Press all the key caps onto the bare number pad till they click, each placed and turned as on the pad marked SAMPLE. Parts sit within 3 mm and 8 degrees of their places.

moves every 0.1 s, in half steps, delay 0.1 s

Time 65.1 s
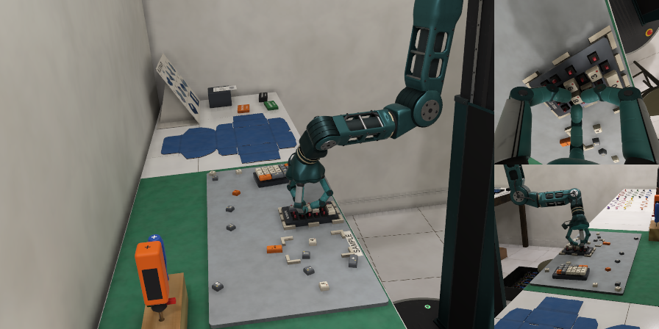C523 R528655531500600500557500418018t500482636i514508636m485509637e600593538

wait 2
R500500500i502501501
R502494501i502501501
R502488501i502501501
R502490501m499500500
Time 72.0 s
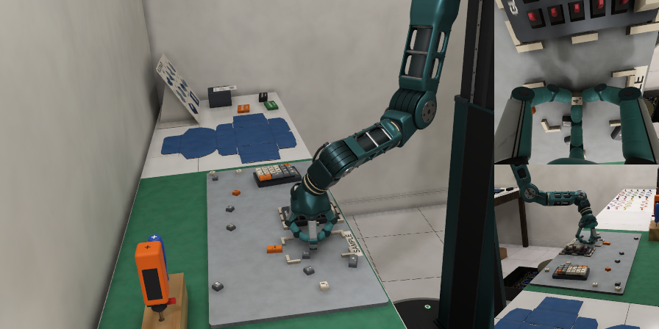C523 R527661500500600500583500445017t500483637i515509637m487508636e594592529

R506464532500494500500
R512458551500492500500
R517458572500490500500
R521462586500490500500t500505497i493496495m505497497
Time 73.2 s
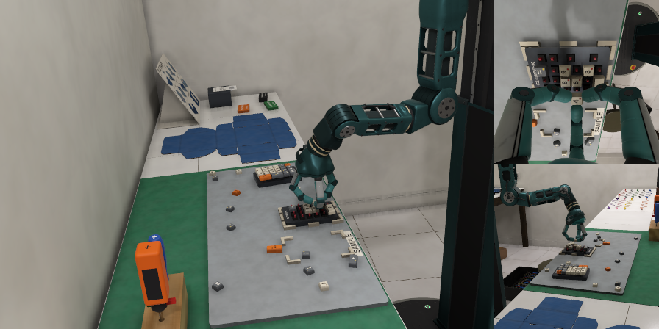C523 R534650527500600500590500457017t500483636i515509637m487508636e611594542

hold
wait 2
R500510500
R500520500
R500524500
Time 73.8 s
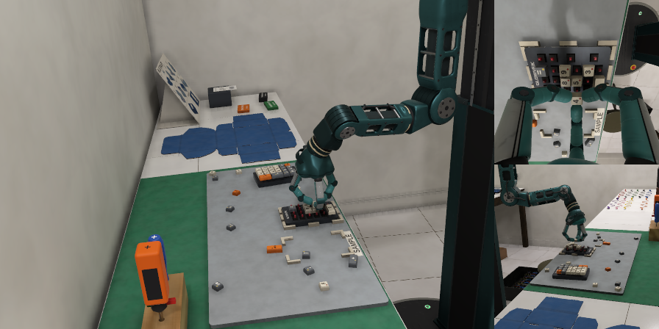C523 R533651527500600500590500457017t500483636i515509637m487508636e611594542

R498520499
R498514499
Rt500503498i495497497m503499499
Rt500501499i498499499m501499499
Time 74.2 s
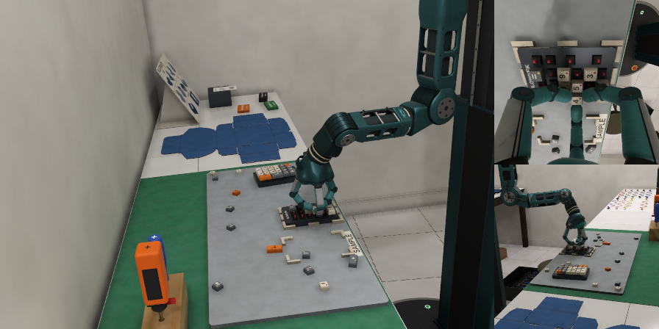C523 R533655527500600500590500457017t500483636i515509637m486508636e611594542

Rt500499500i501500500m499500500
Rt500498500i501501500m499501500
Rt500497500i502501500m498501500
Rm498501500
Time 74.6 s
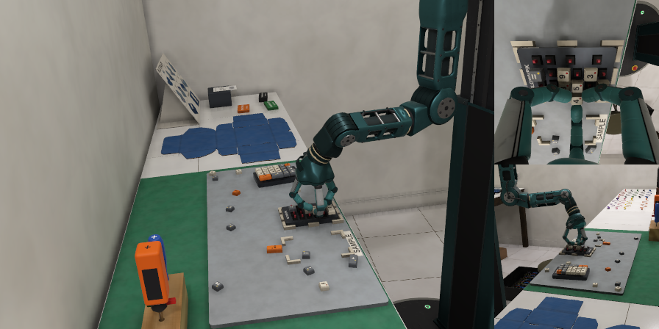C523 R533655527500600500590500457018t500483636i516509637m486508636e611594542

Rt500498501i502501501
R501492498t500498501
R501486498
R501488498t500500501m499501500
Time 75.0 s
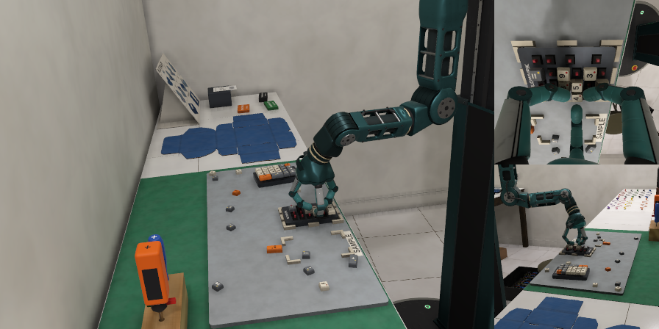C523 R533654526500600500590500457022t500480636i517510637m484509636e611594542

Ri500500499
Rt500501500
hold
Rt500503500i497498500m502499500
Rt500505500i496498500m504498500
Rt500505500i496498500
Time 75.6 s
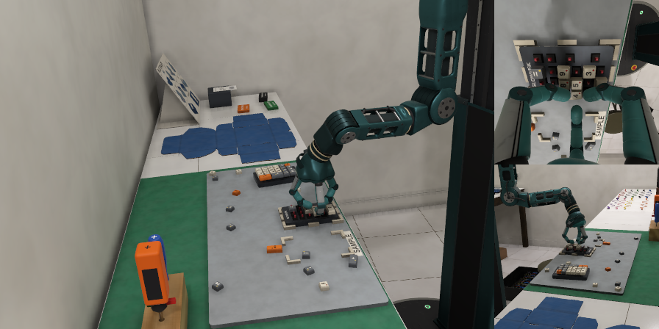C523 R534653526500600500590500457022t500481637i517510636m483510636e611594542

Rt500505500i496497500m504498500
Rt500504500i496498500m504497500
Rt500504500i496498500m504498500
Rt500501498i497499498m503498498
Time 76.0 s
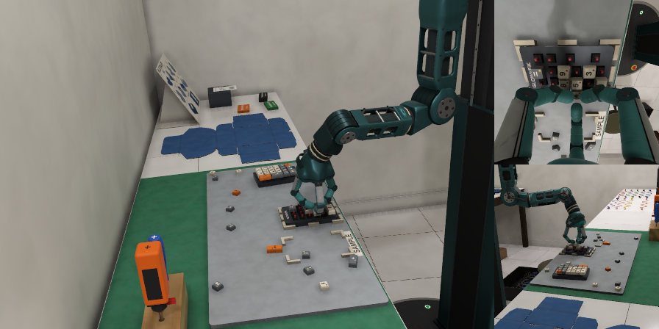C523 R533653526500600500590500457010t500487637i512507637m488507637e611594542

Rt500501500i498499500m502499500
Rt500501499i498499499m502499499
R500502500t500503499i496498498m504498498
Rt500499500i500500501m500500501
R500504500t500500501
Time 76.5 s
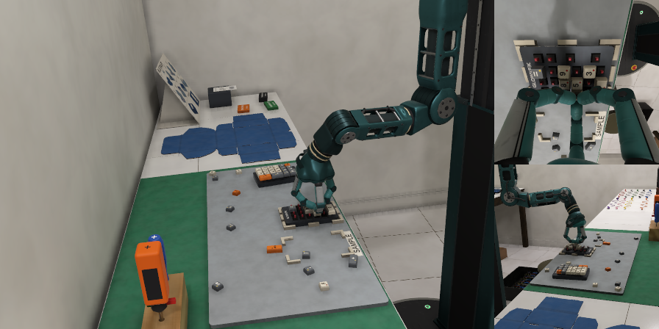C523 R533653526500600500590500457003t500490636i508505635m492505635e611594542

R500506500m499501501
R500510500
R500514500
R500514500
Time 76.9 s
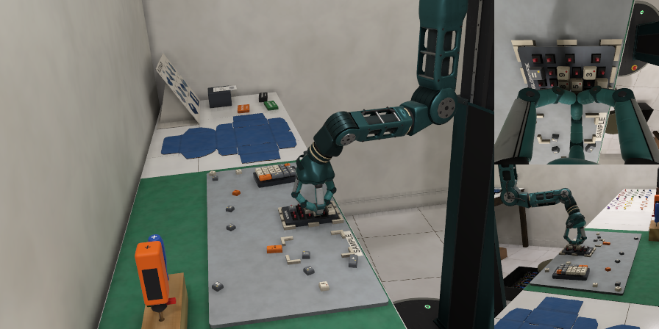C523 R534655526500600500590500457004t500490637i509505637m491505636e611594542

R500516500
R500516500t500499501
Rm500500501
hold
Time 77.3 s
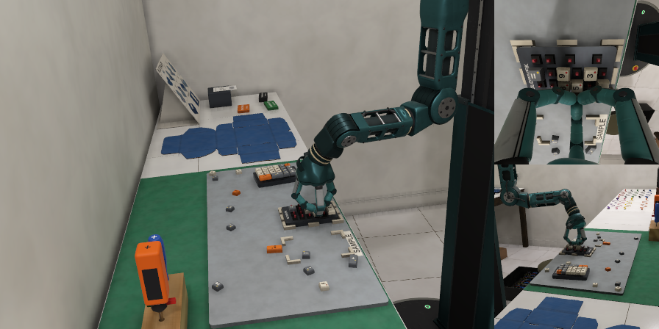C523 R533655526499600500590501457003t500490635i509505635m491505635e611594542

Rt500500501i499499500m501499500
R499512497499498497500t500502499i496498498m503498498
R496500486499490497500t500504498i494497496m506497496
R490486469501480498500
R481472440500462500500t500499500i500500499m501499499
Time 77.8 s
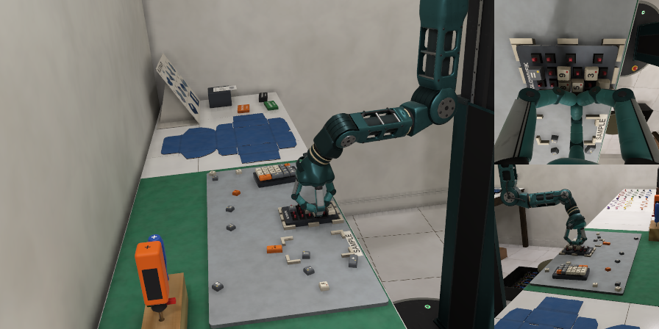C523 R533656525500600500591500459000t500491634i507504634m493504634e610594542

R475468413500448500500t500492501i506504501m494504501
R470474392500436500500t500488502i510506503m489506502
R467484381500430500500i510506503
R467496389498436499500t500494501
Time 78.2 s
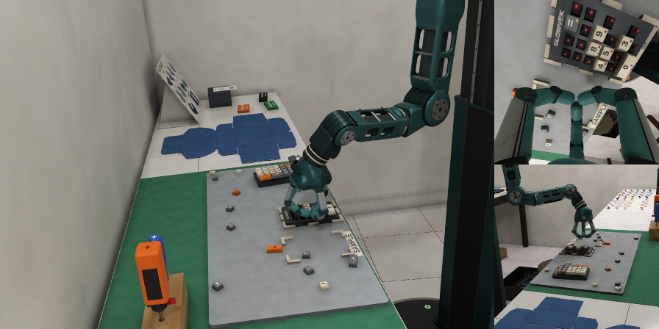C523 R528650509500600501600500492010t500485635i511507635m489506635e604594539

R470504403498446499500
R479510431497460501500
R489514458497474501500
R496512482498486499500
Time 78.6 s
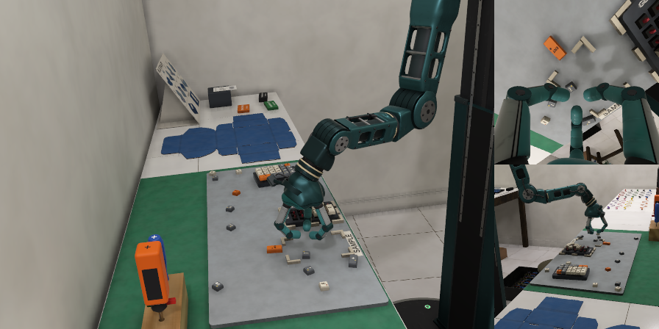C523 R522650489500600501595500532024t500479636i518510637m483510636e594592531

R498508495498494499500
hold
hold
hold
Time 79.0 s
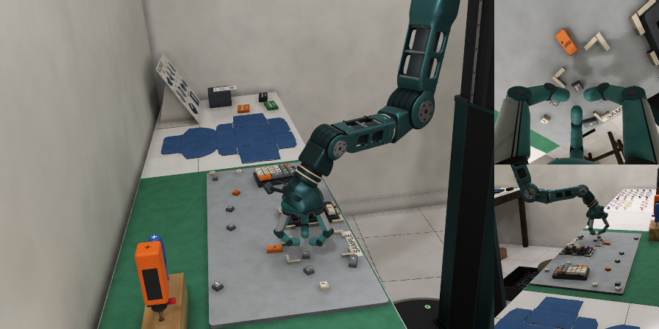C523 R522652487500600500593500538024t500479636i518510637m482510636e593591530

hold
hold
R503520499
R503540499500502500500
R503544499
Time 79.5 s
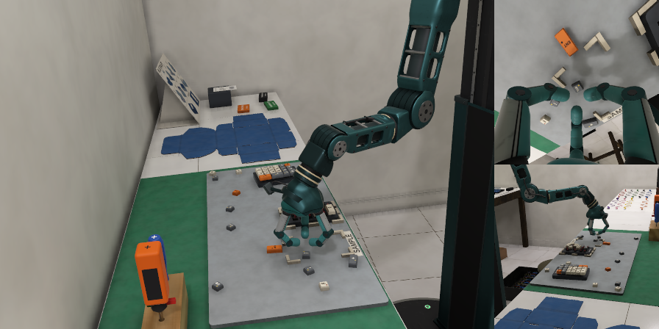C523 R522654487500600500593500538024t500479636i518510637m482510636e593591530

R500534500
R500522500
R500512500
hold
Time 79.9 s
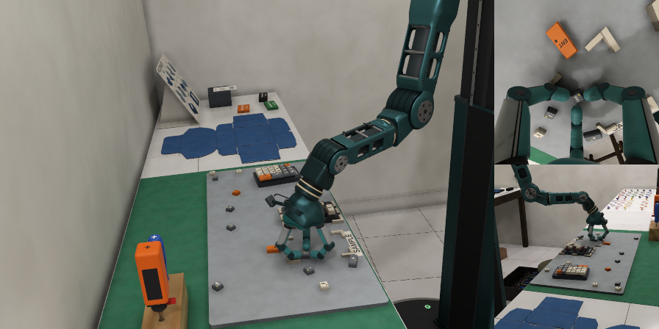C523 R522661486500600500593500537024t500479636i518510637m482510636e592591530

hold
Rt500504500i497498500m502499500
Rt500506500i495497500m504498500
hold
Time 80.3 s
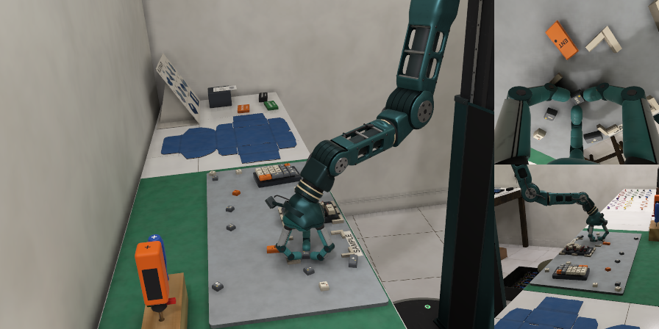C523 R522662486500600500593500537022t500481637i517510637m483510636e592591529

Rt500504500i495497500m504498500
Rt500500499i499499499m501500499
Rt500502498i496498497m504498497
Rt500504496i494496494m506496495
Rt500503498i495497496m505497497
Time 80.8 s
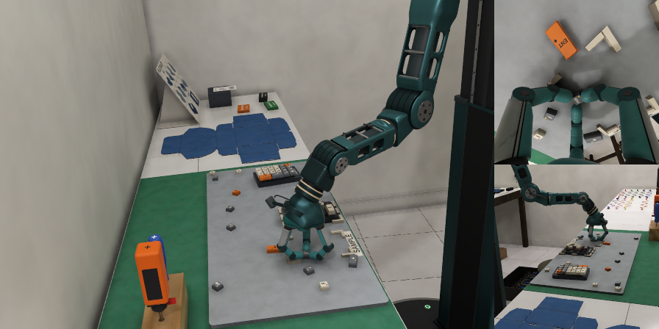C523 R522661486500600500593500537017t500484636i514508637m485509636e592591529

hold
hold
R498486506500508500500
R497470514500518500500m506497496
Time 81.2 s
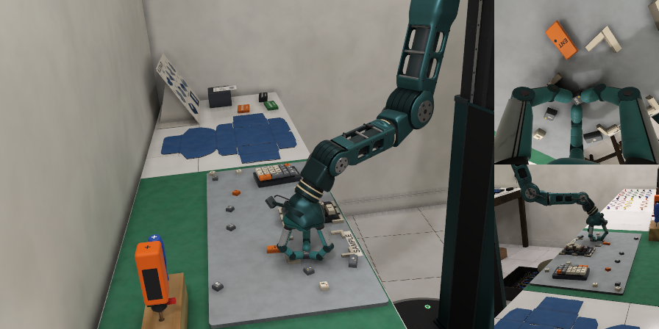C523 R522661486500600500593500537017t500484636i514508637m485509636e592591529

R496456537500534500500i494497496
R495452562500554500500t500504497
R493456588500574500500m506496496
R491466605501588498500i493496495m507496495
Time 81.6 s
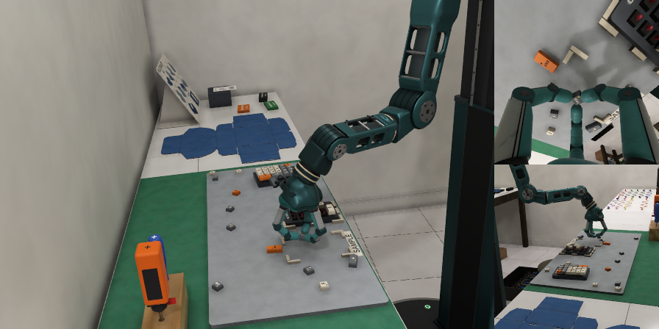C523 R521652496500600499600500507017t500484636i514508637m485509636e594592532

R490476613503596499500t500505497
R490486609503596499500
R491496599503586499500
R491502586502574501500
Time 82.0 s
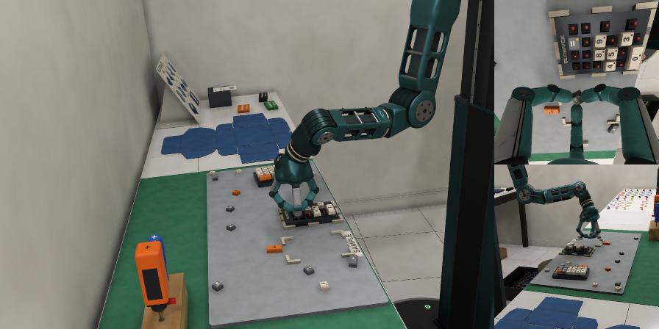C523 R519648518500600499583499444017t500484636i514508637m485509636e595592535

R494508561502554501500
R495512539503536499500
R498510518503518499500
R500506506503508499500
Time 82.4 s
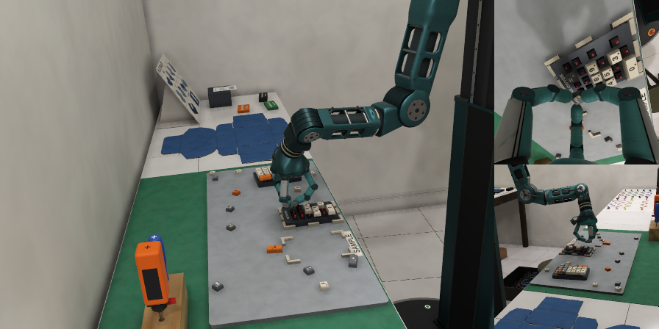C523 R518650530500600499559499419017t500484636i514508637m485509636e592592536

hold
hold
R500500500
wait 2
R502512501500504500500
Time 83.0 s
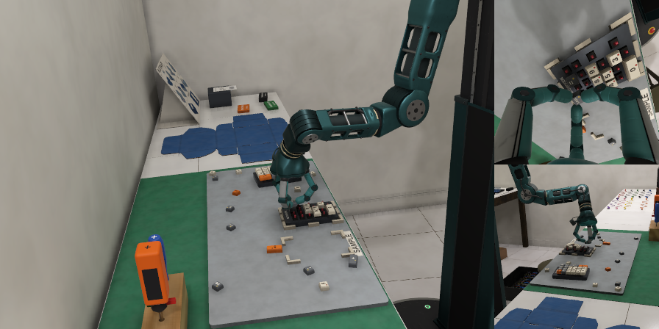C523 R518650530500600500557500418017t500484636i514508637m485509636e591592536

R502522501500508500500
R502524501
R500520500
R500514500
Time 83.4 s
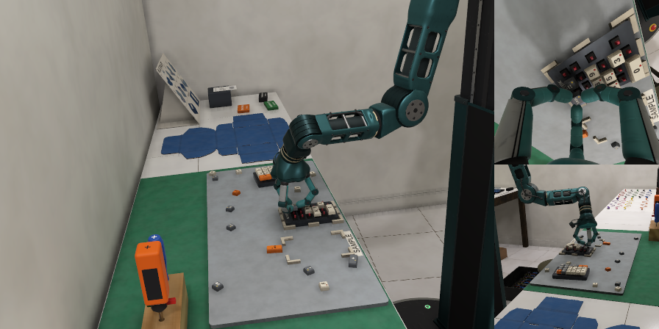C523 R518654530500600500554500416017t500484636i514508637m485509636e591592536

Rt500503498i495497497m505496496
R500502500t500501499i498499499m502499499
Rt500499500i501500500m499500500
Rt500498500i501501500m499501500
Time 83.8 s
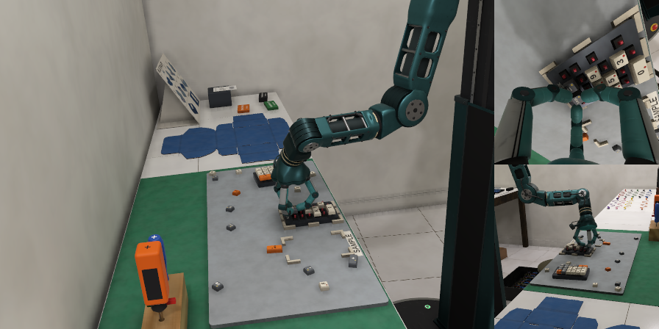C523 R518655530500600500554500416017t500484636i514508637m485509636e590592536

Rt500497501i502501500m498501500
Rt500497501i502501500m498501500
hold
R502492501
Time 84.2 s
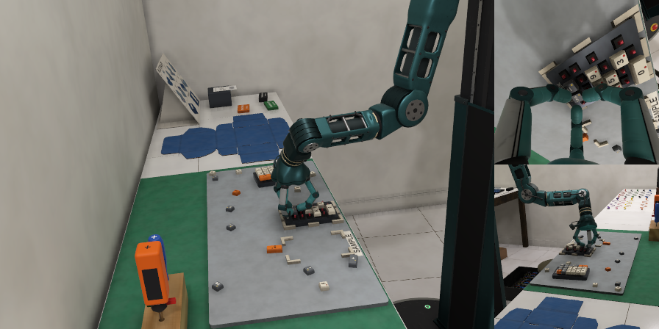C523 R519655530500600500554500416021t500482636i516509637m483510636e590592536

R502486501t500498501
R502488501
hold
hold
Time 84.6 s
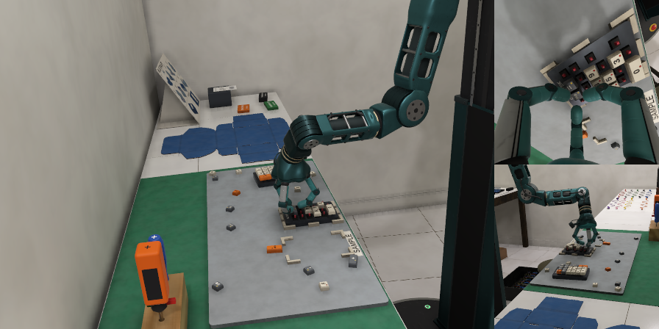C523 R519653530500600500554500416023t500480637i517510637m483510637e591592536

hold
Rt500505500i495497500m504497500
hold
Rt500505500
Rt500504500i495497500m505497500
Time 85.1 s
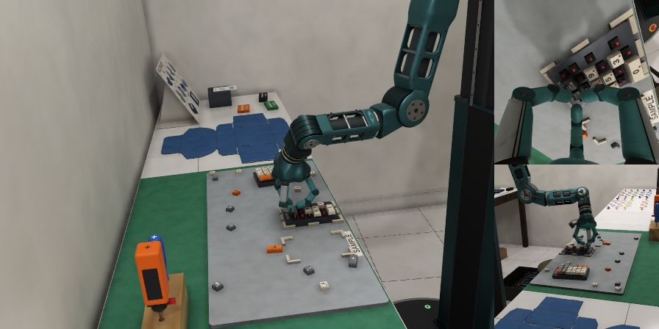C523 R519653530500600500554500416015t500484637i513508637m486508637e591592536

Rt500504500
Rt500500499i499499499m501499499
Rt500502498i496498497m504498497
Rt500502500i499500500m502499500
Rt500502500i498499499m502499499
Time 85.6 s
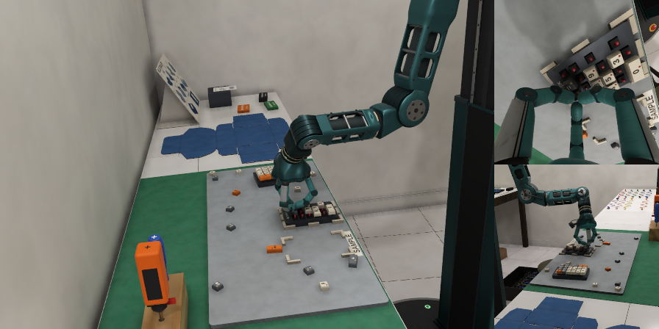C523 R519653530500600500554500416007t500487636i509505636m490506636e591592536

R501502498t500502499i496498498m503498498
R500504500t500500501i501500501m500500501
R500506500t500500501
R500506500i502501501
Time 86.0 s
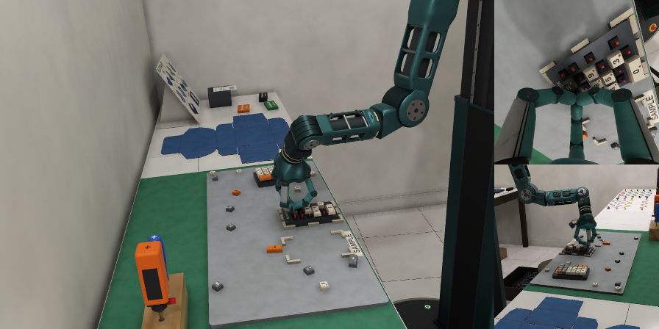C523 R519654530500600500554500416001t500490635i507504635m492505635e591592536

R500506500
R498506499
hold
R500504500500496500500
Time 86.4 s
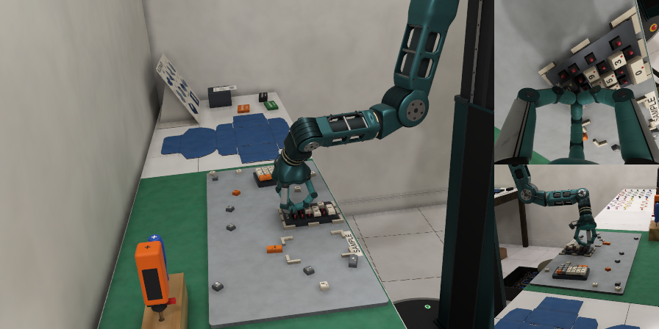C523 R519655530500600500554500416003t500490636i509505636m491505636e591592536

R500504500500490500500
R500504500500488500500
R500504500500492500500
R500506500
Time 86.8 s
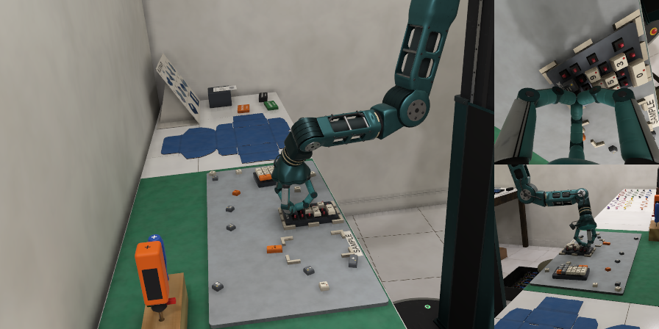C523 R519655530500600500559500419003t500490636i509505636m492505636e592592536

R500508500i500500501
R500510500m499501501
R500516500
R500518500t500499501
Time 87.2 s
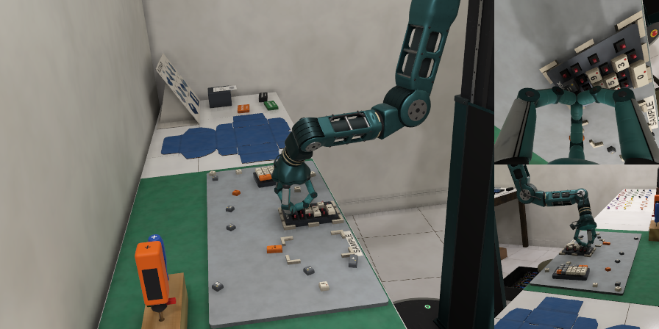C523 R519655530500600500560500420003t500490636i509505636m492505636e592592536

Rt500499502
hold
Ri500500502
Rt500499503m498501503
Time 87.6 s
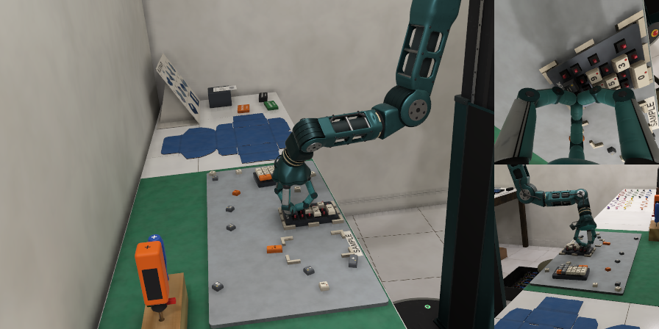C523 R519655530499600500560501420003t500490635i509505635m492505635e592592536

R501508509499504497500i500500503
R505494523499510497500t500498503
R508482549501524498500t500490502i507504502m492504502
R510472580500536500500t500486501i510506500m489506501
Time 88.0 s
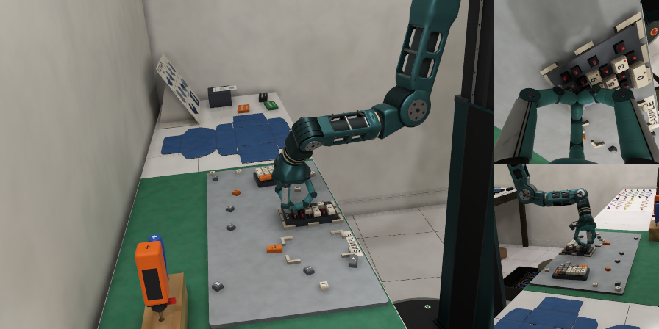C523 R519655532500600500557500418004t500490637i509505638m490506637e592592537

R516472607500548500500t500491499i508505499m492504499
R521478624500558500500i505503499
R519490623502558501500m500500499
R514500611503552499500t500501499
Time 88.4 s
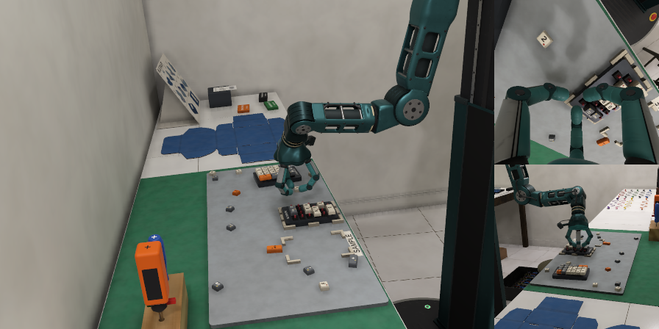C523 R522650552500600499528499404025t500478637i517510637m482511637e593592541

R512508587503542499500
R507512558503528499500
R506514532503516499500
R502510513
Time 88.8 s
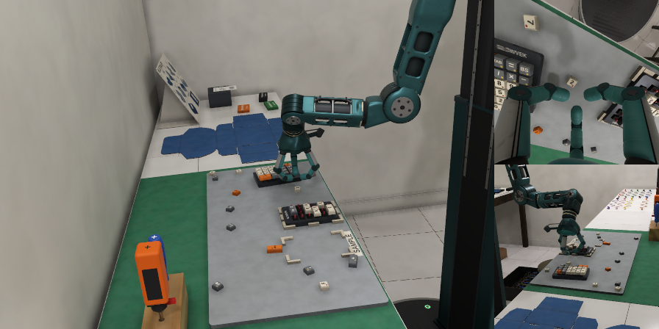C523 R525651570500600500498500400025t500479636i518511637m482510637e590592545

R501506503500502500500
hold
hold
hold
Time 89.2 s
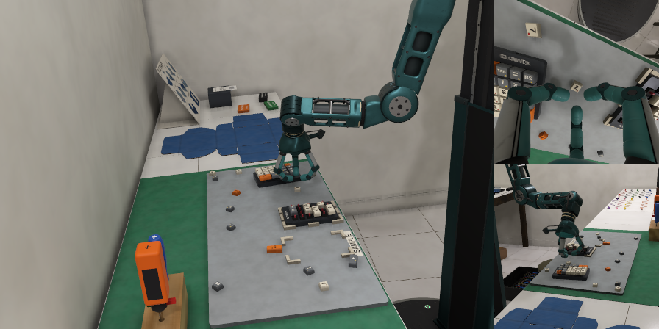C523 R525652572500600500494500400025t500479636i518511637m482510637e589591545

hold
hold
R500520500
R498540499
R498544499
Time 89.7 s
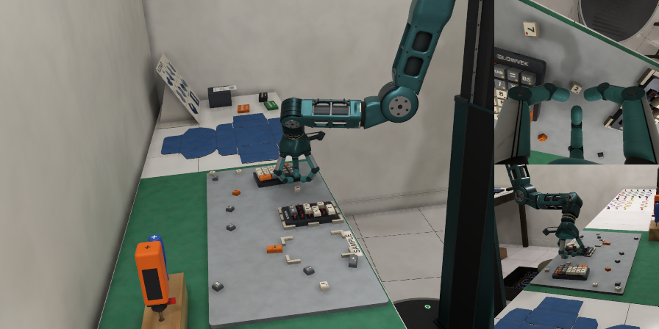C523 R525655572500600500495500400025t500479636i518511637m482510637e589591545

R500534500
R500522500
R500512500
hold
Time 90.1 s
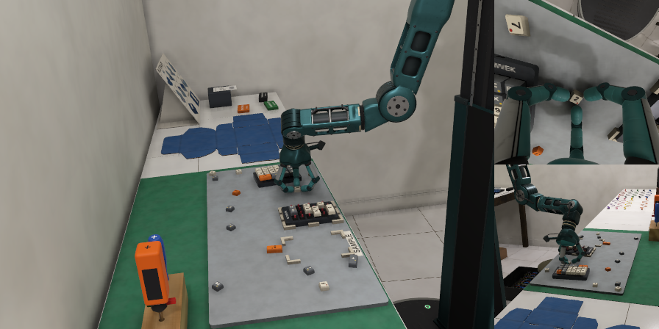C523 R525661572500600500495500400025t500479636i518511637m482510637e588591545

hold
Rt500503500i497498500m503498500
Rt500505500i495497500m505497500
hold
Rt500504500i495497499m505497499
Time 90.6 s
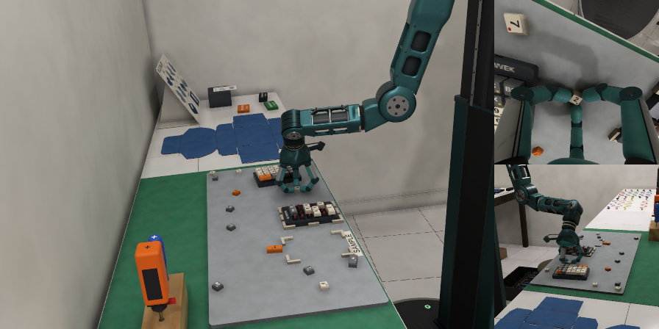C523 R525662572500600500495500400018t500483636i515509637m485509637e588591545

Rt500500499i498499498m502499498
Rt500502498i496497496m505497496
Ri495497496
hold
Rt500503498i494497496m506497496
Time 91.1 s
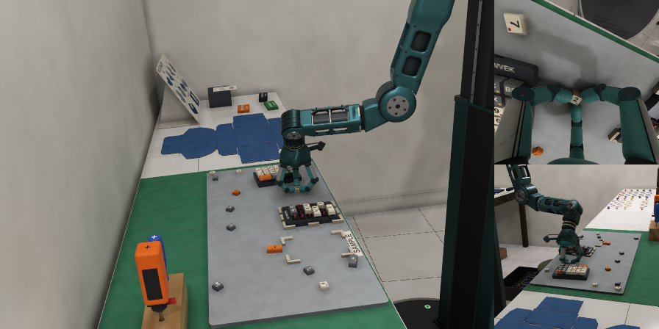C523 R525662572500600500495500400017t500483636i515509637m486508637e588591545

Ri494496496
Rt500504497i493496495m507496495
R500498500500502500500
R501488498501512498500
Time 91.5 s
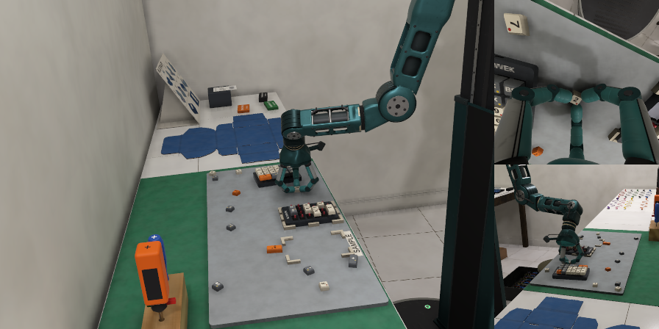C523 R525662572500600500495500400017t500483636i515509637m486508637e588591545

R503476492503524499500
R506464477502546501500
R514458460498564506500
R518462449490578522500
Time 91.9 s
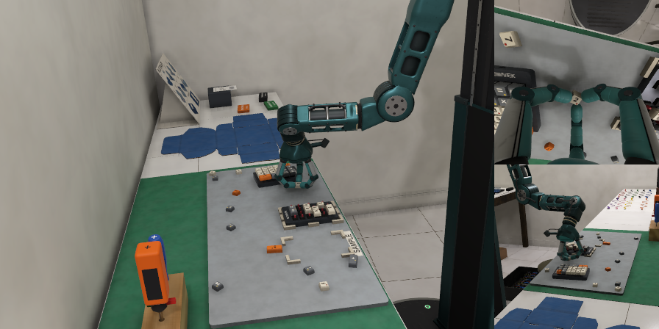C523 R526656569500600501471501404017t500483636i515509637m486508637e586591545

R523472447487584538500
R523480451482586547500
R520486456477586547500
R515492463473588541500
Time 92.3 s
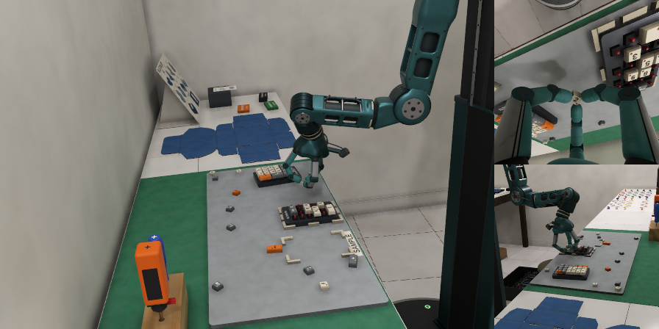C523 R529650558472596499426477437017t500483636i515508637m486508637e596593543

R514494467469590534500
R511496468466590524500
R511496468465590515500
R511496468463592504500
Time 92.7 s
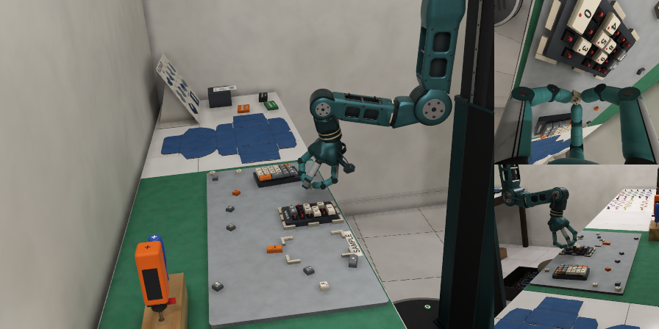C523 R531649552452588505412452499017t500483636i515508637m486508637e608594542

R509496469461592495500
R507496468462590487500
R507498468463588479500
R508498465465584467500
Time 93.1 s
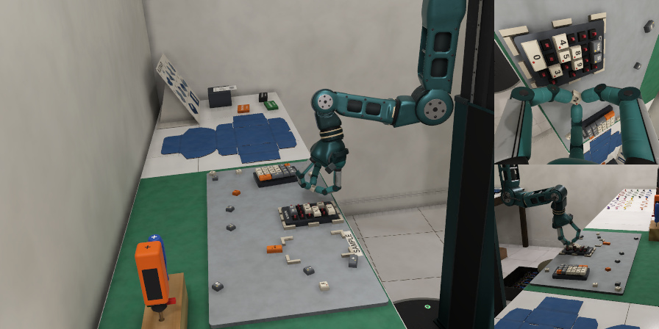C523 R533648545462592511432464564017t500483636i515508637m486508637e609594542

R509498463466580458500
R511500457473570457500
R511506455479560463500
R511510463487544476500
